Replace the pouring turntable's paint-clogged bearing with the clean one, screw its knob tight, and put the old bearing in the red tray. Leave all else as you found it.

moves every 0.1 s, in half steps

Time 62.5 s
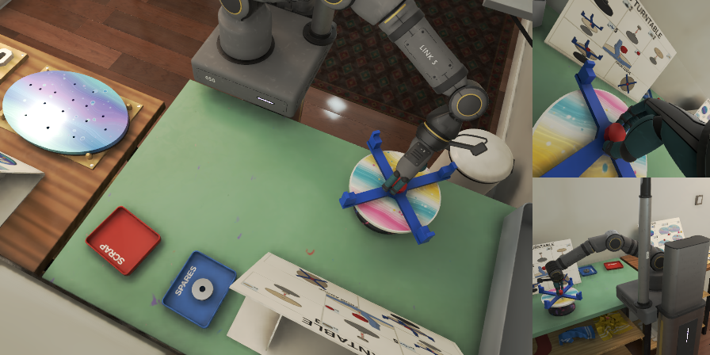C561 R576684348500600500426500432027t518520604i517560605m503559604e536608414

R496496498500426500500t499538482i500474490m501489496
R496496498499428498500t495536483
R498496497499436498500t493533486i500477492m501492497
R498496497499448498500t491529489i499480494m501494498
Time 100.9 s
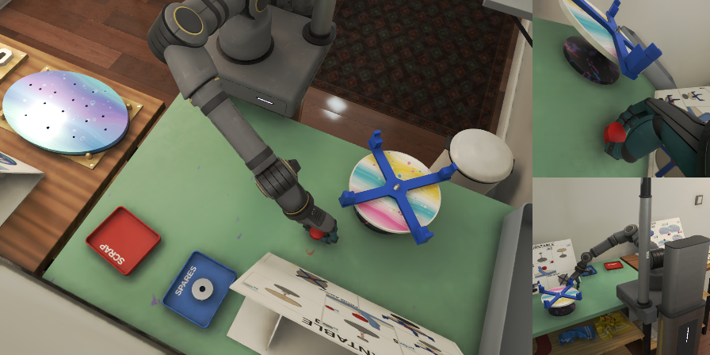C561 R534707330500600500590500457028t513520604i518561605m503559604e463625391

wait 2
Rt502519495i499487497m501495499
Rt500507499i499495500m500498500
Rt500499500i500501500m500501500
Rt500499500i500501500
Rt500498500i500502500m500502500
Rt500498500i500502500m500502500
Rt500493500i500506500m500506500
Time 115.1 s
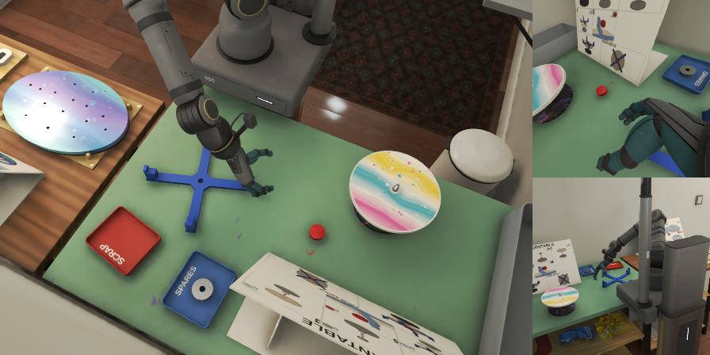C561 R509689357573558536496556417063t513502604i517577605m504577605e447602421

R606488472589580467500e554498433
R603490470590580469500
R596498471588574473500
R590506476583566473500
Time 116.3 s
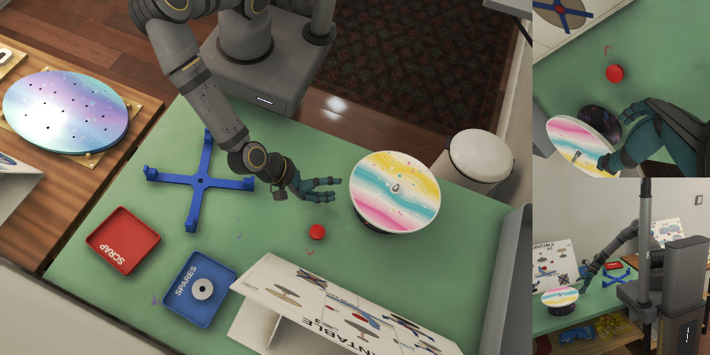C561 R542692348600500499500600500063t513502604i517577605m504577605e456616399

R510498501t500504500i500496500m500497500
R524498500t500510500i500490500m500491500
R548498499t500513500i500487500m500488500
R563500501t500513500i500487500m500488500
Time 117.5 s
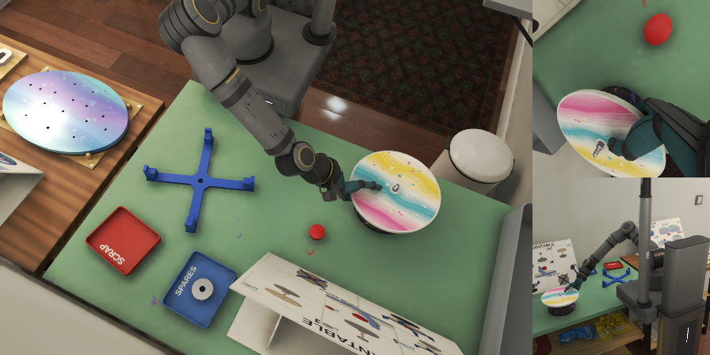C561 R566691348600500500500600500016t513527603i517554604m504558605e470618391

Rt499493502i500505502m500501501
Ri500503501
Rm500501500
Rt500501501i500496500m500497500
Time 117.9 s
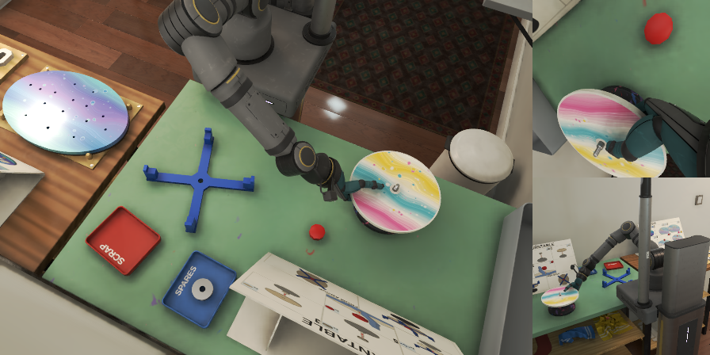C561 R566691348600500499500600500024t512522604i517558606m504559605e470618391

Rt500505500i500494500m500495500
Rm500495500
Rt500506500i500494500m500495500
Rt500505500i500494500m500495500
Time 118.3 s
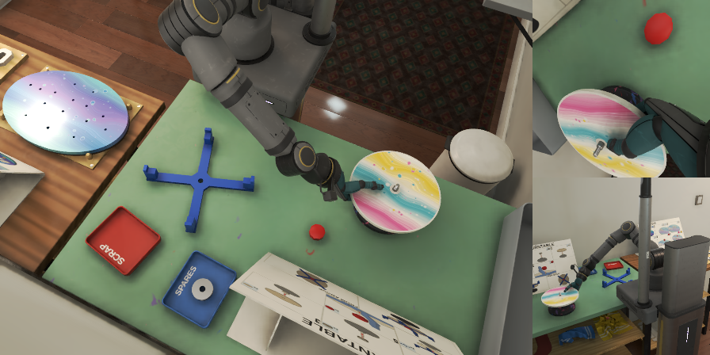C561 R566691348600500499500600500014t513526605i517552606m504553605e470618391

Rt500504500i500494500m500495500
Rt500505500i500493500m500495500
Rt500505500m500495500
Rt500500499i500499499m500495500
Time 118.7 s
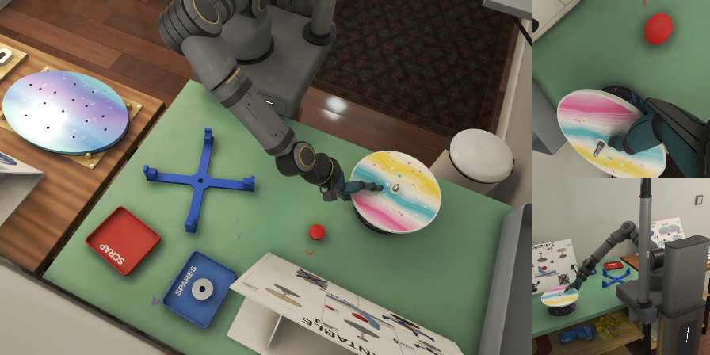C561 R566691348600500499500600500005t513530605i518547607m504548606e470618391

Rt500503499i500495498m500499499
Rt502519493i499485494m500495497
Rt505535482i498477488m500491494
R500498500499500498500t507543472i497472483m501487493
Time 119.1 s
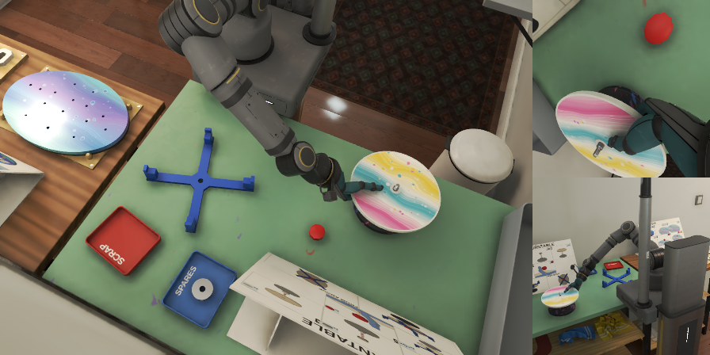C561 R566692348600500499500600500003t512529605i518544606m503545604e470618391

R500500500499500488500m501489494
R498498501500500478500t507542473i496470482m502488494
R498488501t507541473m503488493
R498476501499500488500
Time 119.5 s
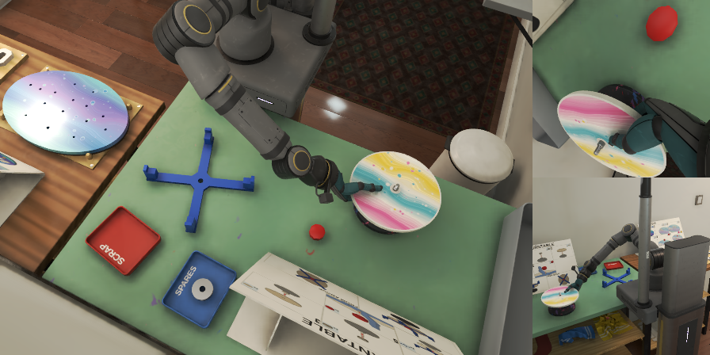C561 R566691348600492499508600500002t513531605i518545606m505546605e466624390

R500464500
R498458501
R498452501e493476512
R498452501e493476512
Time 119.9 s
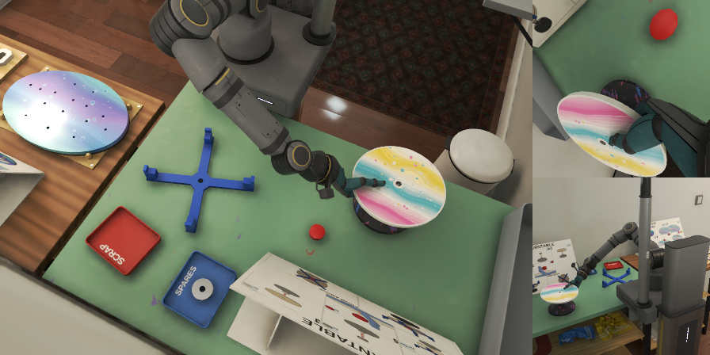C561 R566686348600490500510600500002t513531605i518545606m504546605e465620392

R500452500
R500454500
R498458501
R498464501
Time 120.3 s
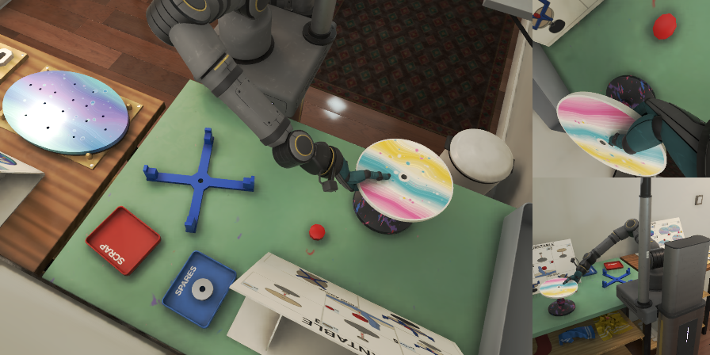C561 R566677348600490500510600500002t512531605i518545606m504546605e465615394

R498476501
hold
hold
hold
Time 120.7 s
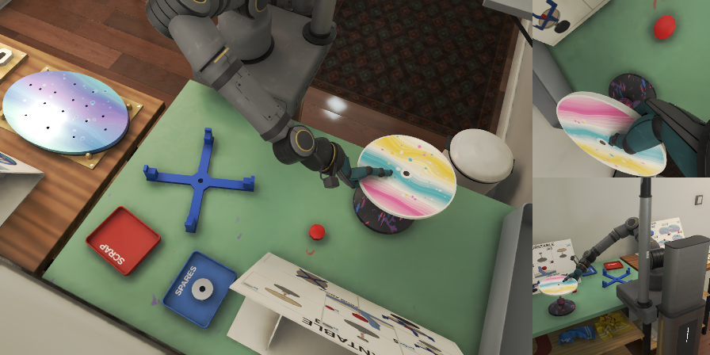C561 R566674348600490500510600500002t512531605i518545606m504546605e465613395

R483498507
R463500517
R434504535500500500500
R411508547
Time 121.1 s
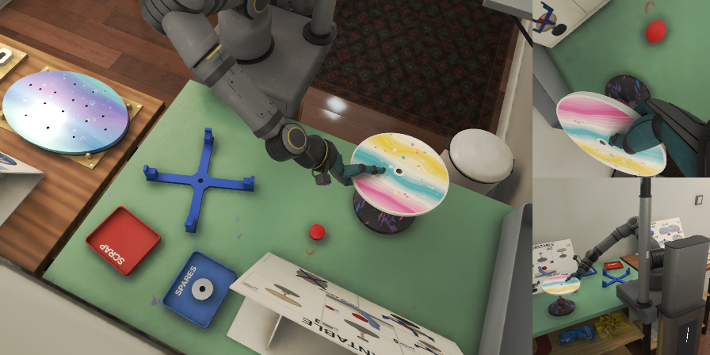C561 R561675351600490499510600500002t512531605i518545606m504546605e461612398

R395508556499500503500
R389508560
R387510561
R387512561501498502500
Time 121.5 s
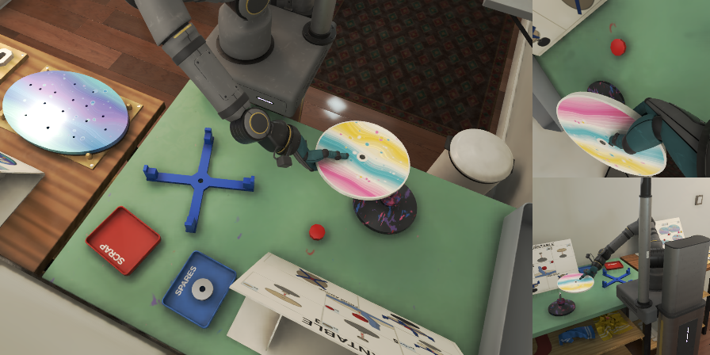C561 R543677360600492499508600500002t512531605i518545606m504546605e450608410

R389512560499498503500e452482583
R393516560501498504500e461484579
R411532550500498507500
R434552537501498509500
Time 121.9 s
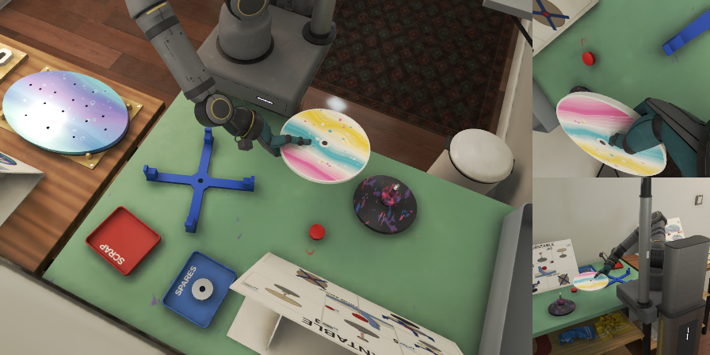C561 R525680371600495499505600500002t512531605i518545606m504546605e443605423

R463574520501498512500
R482588509501500516500
R494586502500500522500
R500572500500500529500
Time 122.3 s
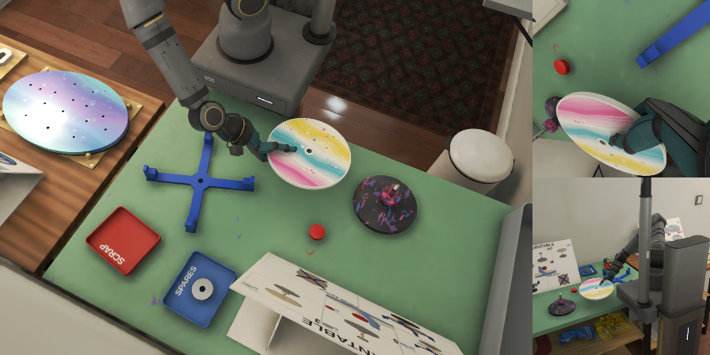C561 R520694373600504499496600500002t512531605i518545606m504546605e442609420

R500548500500500532500
R500528500501500533500t508541473i496469481m500487494
R500512500499500527500
R500504500499500520500
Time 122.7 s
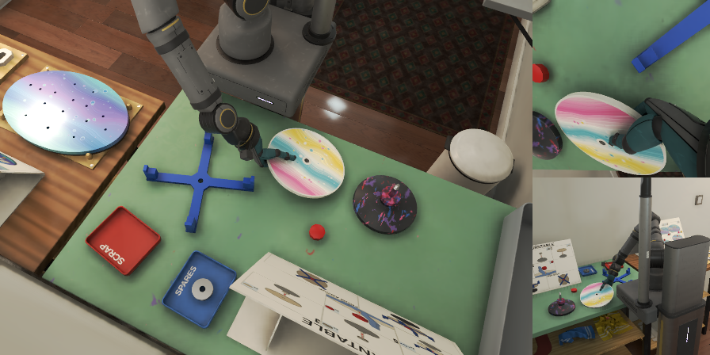C561 R520702373598522499478598500002t513531605i518545606m505546605e450604414

hold
R500498500501500504500
hold
hold
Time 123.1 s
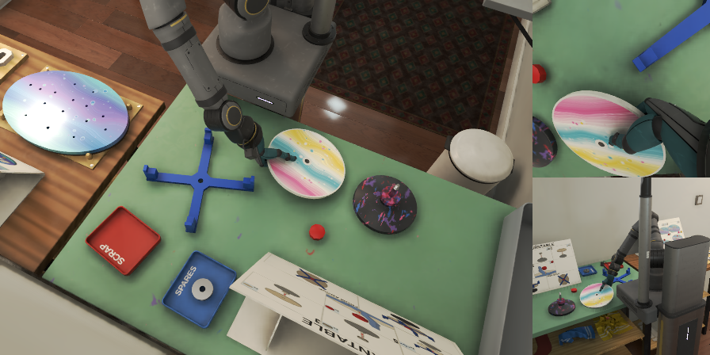C561 R520702373596527500473596500002t513532604i518545606m505546605e453602413

hold
R497500499t506533482i497476487m499489494
Rt502512496i499491497m499496498
Rt500499500i500501500m500501500
Rt500499500i500501500
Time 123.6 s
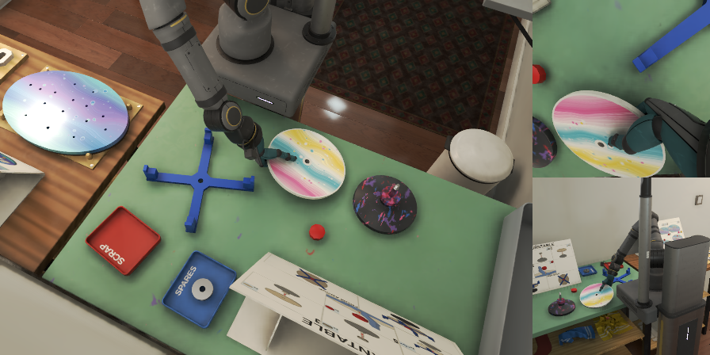C561 R520702373596527500473596500005t513529605i518546607m505548606e452602413

Rt500499500i500502500m501502500
Rt500499500i500505501m501502500
Rt500496499i500508499m500506500
Rt500491499i500515498m499510500
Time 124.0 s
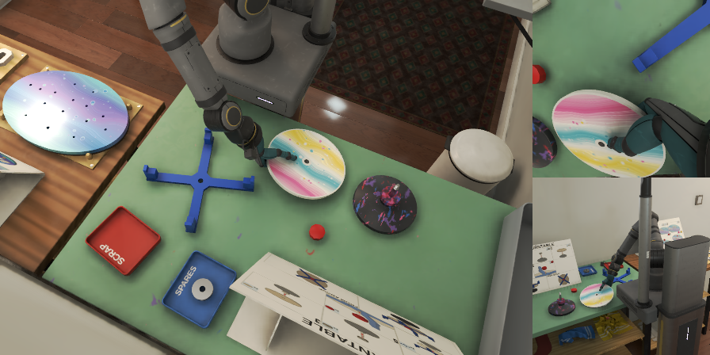C561 R520702373596527499473596500012t513527605i518550607m506552606e452602413

Rt500493499i500517496m498508499
Rt500496500i499513496m499505500
Ri499503499m499504500
Ri500496501m499504500
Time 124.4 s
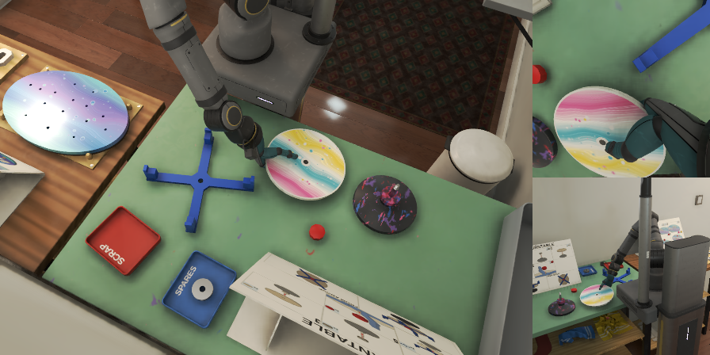C561 R520702373596527500473596500026t512521604i518563603m505555605e453602413

Ri500494502m498505500
R498500501
R499498503500500500500i500497501m498506501
hold
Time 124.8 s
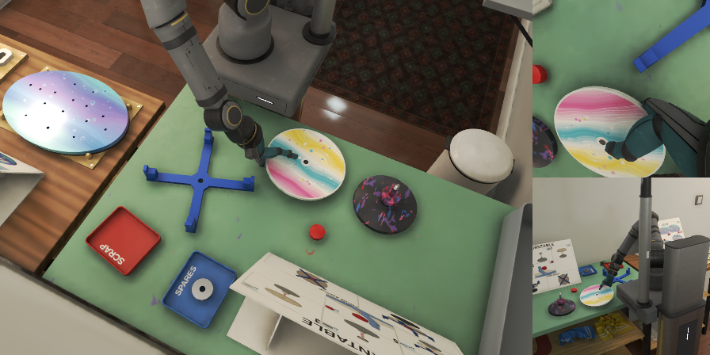C561 R520702373596527500473596500024t513521604i518558605m503556605e453601413

R497498502501500502500m499506501
R481498501501500512500
R467498501500500522500
R455498501500500532500
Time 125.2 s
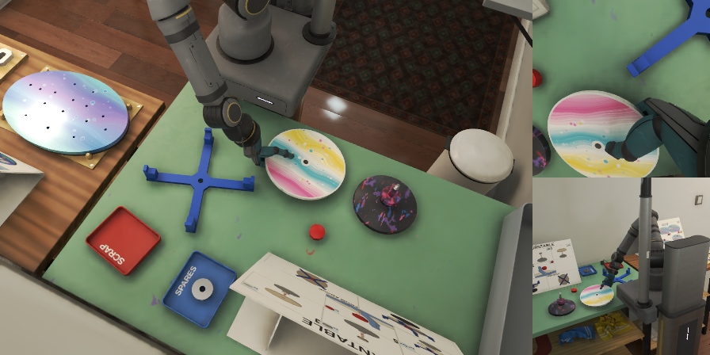C561 R517702373594535500465594500026t512521604i518557606m502561605e456598414

R455498501500500536500m500499500
R455506501501500548500m501496500
R454510500500500553500
R438508498500500543500
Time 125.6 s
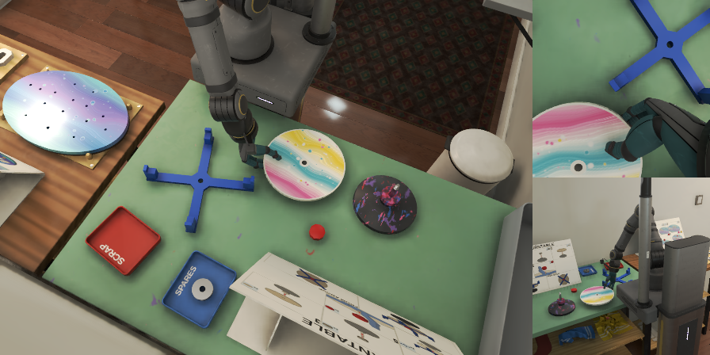C561 R508704373581559500441581500024t513521604i518557606m503558605e470589415

R426498497
R430474499
R448446501501500497500
R467416501499500491500e505468569
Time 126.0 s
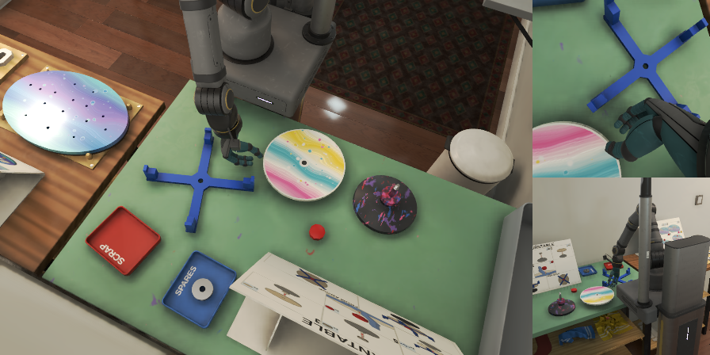C561 R497699373578563499437578500024t513521604i518557606m503558605e473585420

R478402500500500486500
R484412501500500486500
R490432499
R494460499
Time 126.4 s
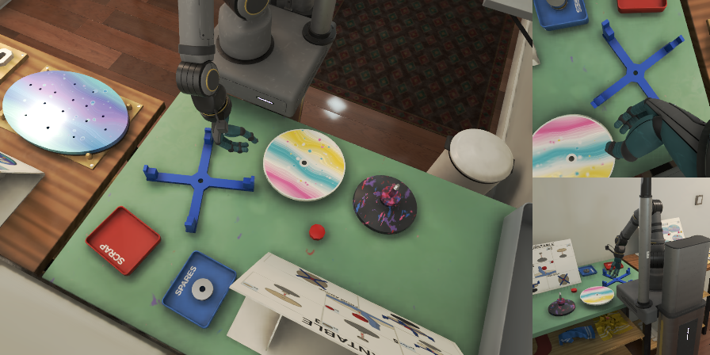C561 R495684373581558499442581500024t513521604i518557606m503558605e476580431

hold
hold
R497500499501500497500
hold
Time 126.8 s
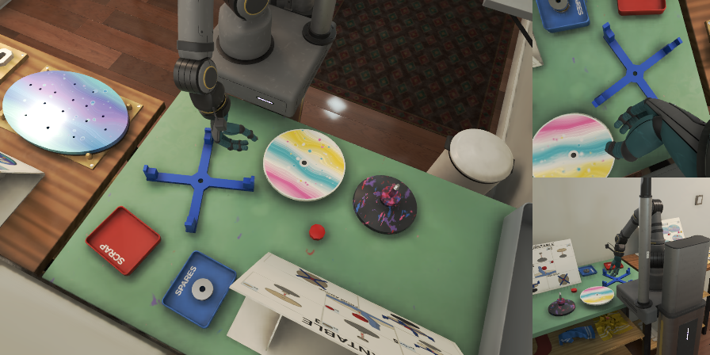C561 R495683373582557499443582500024t513521604i518557606m503558605e477580432

hold
R512494497494490499500t500497500i500503500m500502500
R532486493489476498500t500492500i500508500m500508500
R563476486479454497500t500487500i500514500m500513500
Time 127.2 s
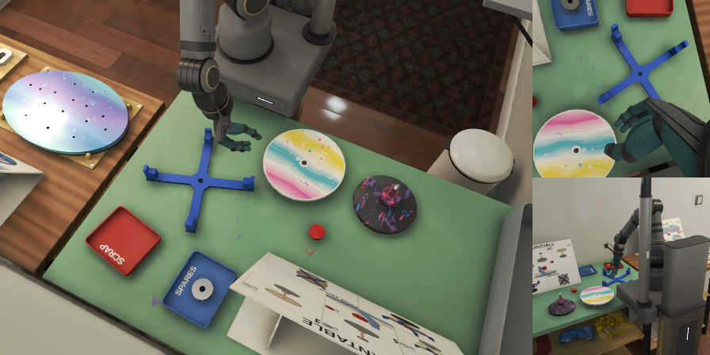C561 R498682373582557504444582493033t512517605i518562606m503562606e478580432

R591466482469434497500t500484500i500516500m500516500
R615460478456414496500
R630456475449402496500
R638460472443394497500
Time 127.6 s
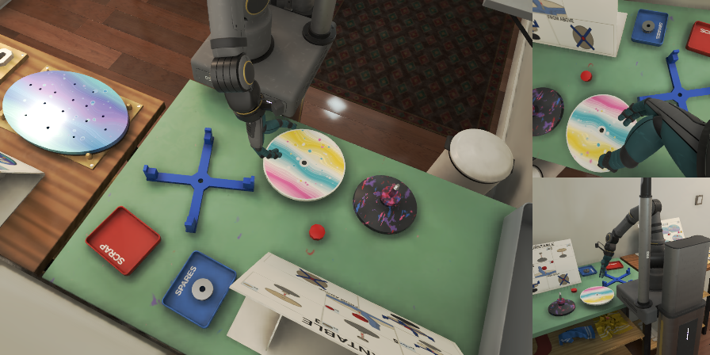C561 R517675370574560530461575447060t512503605i518576606m503575605e481579432

R641466470441392499500e485512464
R639474467439390502500e480520446
R637480464436392505500e486528432
R635490460432392507500
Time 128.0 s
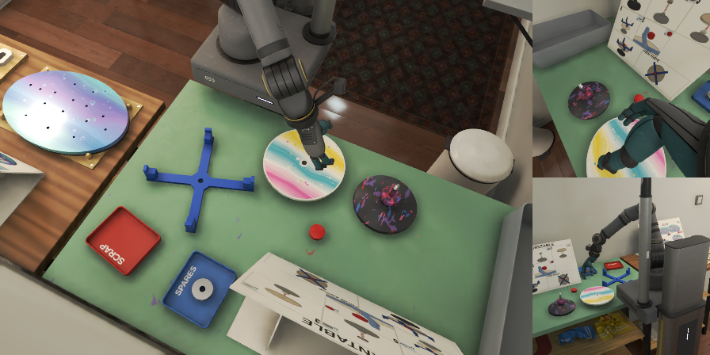C561 R540672365546576546508548413061t512503604i518576606m503576605e480582424

R632498460431394508500
R629506455428396512500
R626512451428398515500
R620518449429404516500
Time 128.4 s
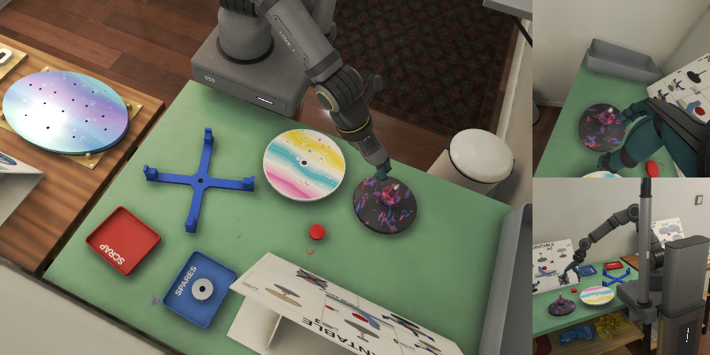C561 R562673356514595529560515421061t512503604i518576606m503576605e484588410

R607520452435414517500
R583518461447434514500
R556514472463454510500
R528508484479476505500
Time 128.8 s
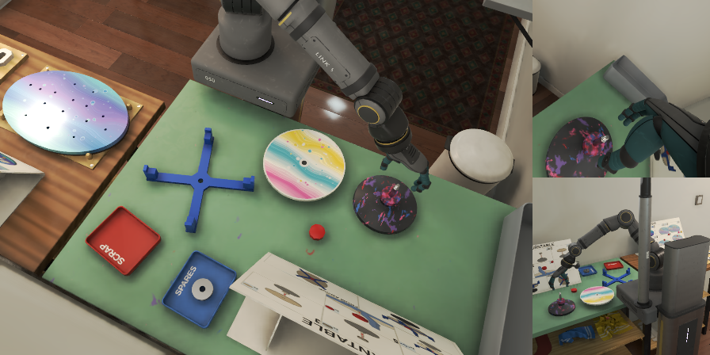C561 R576676349500600503585502448061t512503604i518576606m503576605e494596401

hold
hold
hold
R497510499t500501500i500499500m500499500
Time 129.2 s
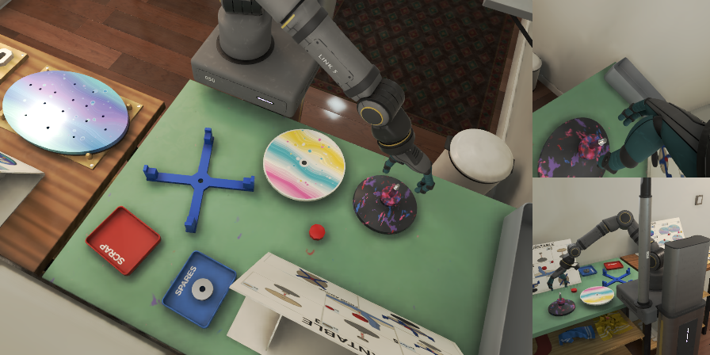C561 R576677348500600500586501450061t512503604i518576606m503576605e495596401

R497524499t500505500i500498500m500498500
R498546501t500501500i500499500m500499500
R498562501t500506500i500497500m500498500
R497570499t500499500i500500499m500500499
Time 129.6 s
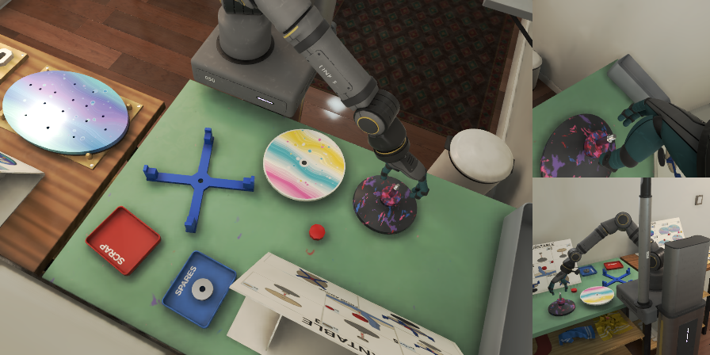C561 R576685348500600501586501449055t513506605i518574606m503574605e496599399

R497568499i500501500m500500499
R497558499i500501500m500501500
R498548501
R498532501
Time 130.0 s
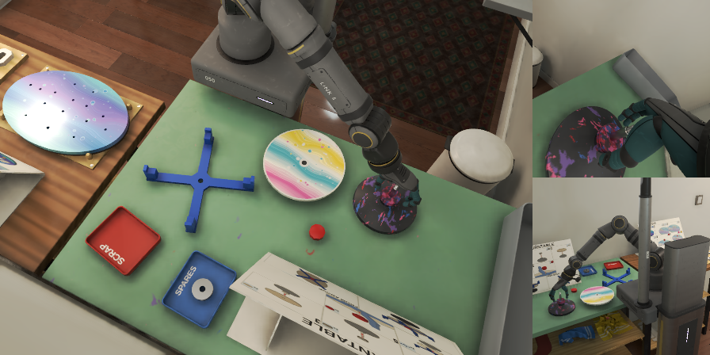C561 R576695348500600501586501449058t512505605i518574605m503575605e499603396

R498522501
hold
R498504501
hold
hold
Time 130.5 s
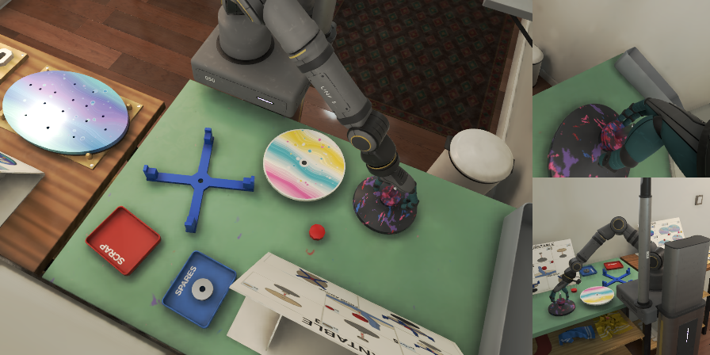C561 R576697348500600500586501449058t512505605i518574605m503575605e501604395

Rt500505500i500495500m500495500
R497498499
Ri500495500m500495500
Rt500504500i500495500m500495500
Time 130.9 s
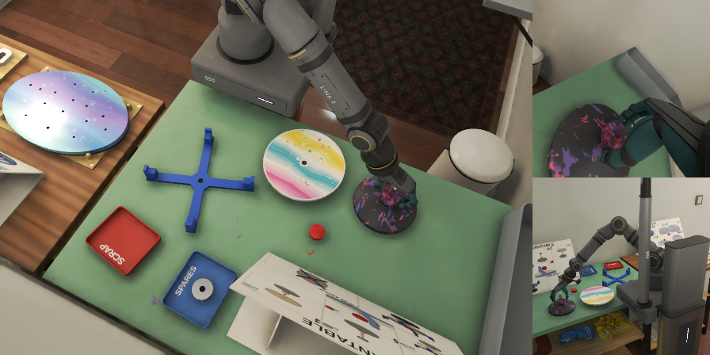C561 R576697348500600500586501449048t512509605i518569605m503570605e500604395

Rt500504500i500495500m500495500
Rt500504500i500495500m500495500
Rt500504500i500495500m500495500
Rt500504500i500499500m500495500
Rt500499500m500498500
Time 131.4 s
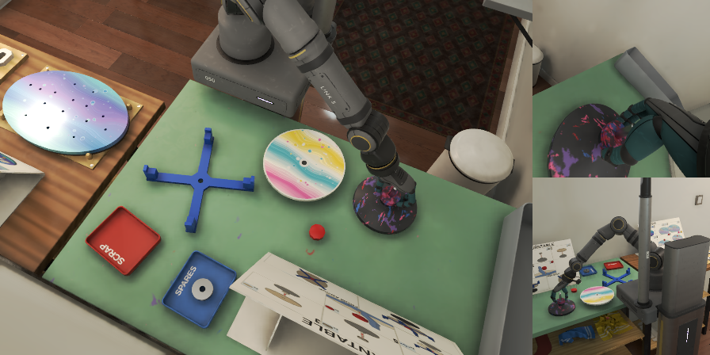C561 R576697348500600500586501449040t513512605i518565606m503564606e500604395

Rt501510499i500493499m500497499
Rt501520496i499486497m500494498
Rt501521496
R498492501t501519496
R498480501t501521495i500486497m500492498
R498462501
